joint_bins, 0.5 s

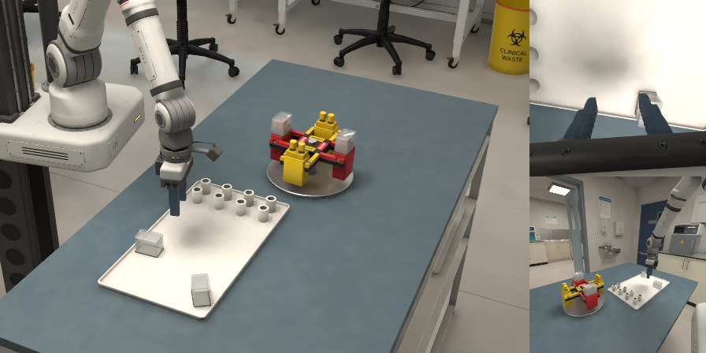R joints 38 29 118 0 33 -43, 424 -285 108, 0 0 -100, 8 -100 0, 52. Torso joints 570. Base. Camera 920 -1674 1093, -18 83 -53, 97 23 3

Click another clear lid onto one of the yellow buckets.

157 140 129 127 115 135 121 128 128 128 128
